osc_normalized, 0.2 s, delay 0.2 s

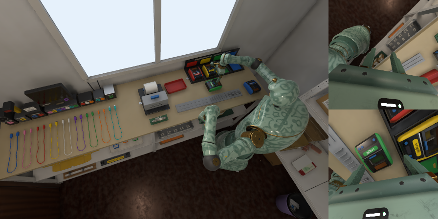R 561 -205 938, 3 3 -100, 69 -72 0, 110. L 375 295 998, -1 0 -100, 100 3 -1, 43. Base. Camera 339 816 2043, 28 -36 -89, -75 -66 3

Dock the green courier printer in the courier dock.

[-0.030, 0.023, -0.071, -0.011, 0.008, 0.096, -1.00, 0.000, 0.000, 0.000, 0.000, 0.000, 0.000, 0.22, 0.000, 0.000, 0.000]
